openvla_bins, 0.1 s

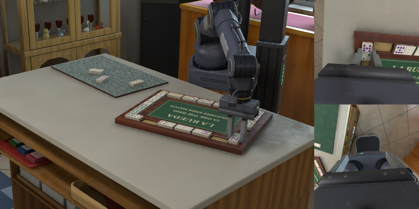R 55 -506 2279, -2 92 38, 35 -35 87, 110. L 241 96 1568, -2 92 38, -88 -20 43, 27. Base. Camera 713, 3 -92 -38

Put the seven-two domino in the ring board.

128 128 128 128 128 128 255 128 129 128 128 128 128 34 128 128 128
